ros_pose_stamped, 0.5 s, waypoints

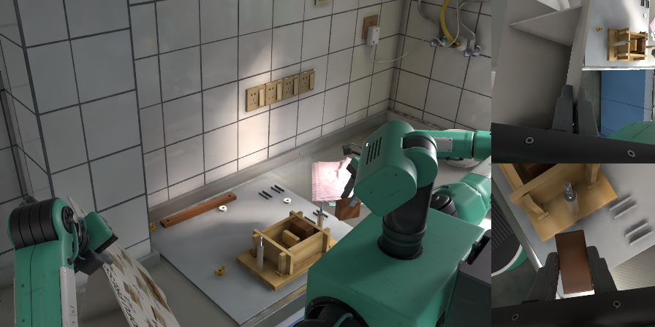R 415 -497 147, 22 38 -90, 86 -51 0, 33. L 440 363 431, 24 -57 -78, -31 -81 50, 3. Base. Camera -224 778 1048, 55 -67 -49, -77 -64 1
right_pose: {position: {x: 0.4145, y: -0.4968, z: 0.1465}, orientation: {x: -0.847, y: -0.481, z: -0.196, w: 0.113}}
right_gripper: {position: 0.0330}
left_pose: {position: {x: 0.4405, y: 0.3635, z: 0.4307}, orientation: {x: 0.937, y: -0.118, z: 0.162, w: 0.285}}
left_gripper: {position: 0.0027}
base: {forward: 0.0000, left: 0.0000, turn_left: 0.000}

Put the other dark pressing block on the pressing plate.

right_pose: {position: {x: 0.4332, y: -0.4500, z: 0.2204}, orientation: {x: -0.919, y: -0.325, z: -0.212, w: 0.076}}
right_gripper: {position: 0.0004}
left_pose: {position: {x: 0.4403, y: 0.3635, z: 0.4313}, orientation: {x: 0.936, y: -0.117, z: 0.162, w: 0.288}}
left_gripper: {position: 0.0003}
